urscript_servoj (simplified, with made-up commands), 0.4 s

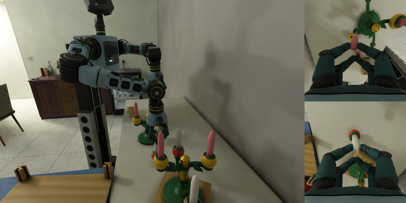R joints 62 66 -79 82 81 -73 -12, 488 -419 156, 2 2 -100, 88 47 3, 10, tips 19 -10 129, 19 16 130, -19 4 131, -19 -5 130. L joints 85 -11 -90 68 -98 90 -73, 436 -130 267, 4 3 -100, -87 -48 -6, 10, tips 19 10 129, 19 -16 130, -19 -4 130, -19 5 130. Torso joints 834. Base. Camera 584 -953 532, -20 92 -35, 98 20 -2
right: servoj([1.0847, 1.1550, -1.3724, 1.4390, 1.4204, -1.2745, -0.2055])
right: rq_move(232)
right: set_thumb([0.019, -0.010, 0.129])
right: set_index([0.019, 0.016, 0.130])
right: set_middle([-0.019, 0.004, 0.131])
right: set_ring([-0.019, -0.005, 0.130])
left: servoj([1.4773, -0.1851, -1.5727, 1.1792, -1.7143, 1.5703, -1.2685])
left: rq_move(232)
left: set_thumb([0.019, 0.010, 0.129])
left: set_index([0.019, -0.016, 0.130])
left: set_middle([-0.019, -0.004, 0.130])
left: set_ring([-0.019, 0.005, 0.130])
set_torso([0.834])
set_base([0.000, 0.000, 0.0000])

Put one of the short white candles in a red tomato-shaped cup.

right: servoj([1.0845, 1.1554, -1.3719, 1.4379, 1.4224, -1.2742, -0.2075])
right: rq_move(255)
right: set_thumb([0.019, 0.015, 0.113])
right: set_index([0.019, -0.024, 0.103])
right: set_middle([-0.019, -0.034, 0.096])
right: set_ring([-0.019, 0.034, 0.096])
left: servoj([1.4711, -0.1895, -1.5756, 1.1780, -1.7185, 1.5585, -1.2779])
left: rq_move(255)
left: set_thumb([0.019, -0.015, 0.113])
left: set_index([0.019, 0.024, 0.102])
left: set_middle([-0.019, 0.034, 0.097])
left: set_ring([-0.019, -0.034, 0.097])
